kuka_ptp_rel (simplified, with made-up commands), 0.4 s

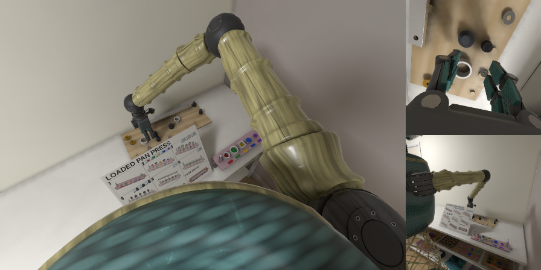R joints 99 8 48 87 -75 -50 -37, 749 73 89, 0 0 -100, -96 -28 0, 56. Torso joints 834. Base. Head -20 54. Camera 119 -25 853, 55 -20 -81, -34 -94 0

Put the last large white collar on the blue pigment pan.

PTP_REL {A1 -2.27, A2 -3.45, A3 0.27, A4 -4.57, A5 0.99, A6 -0.24, A7 -0.58}
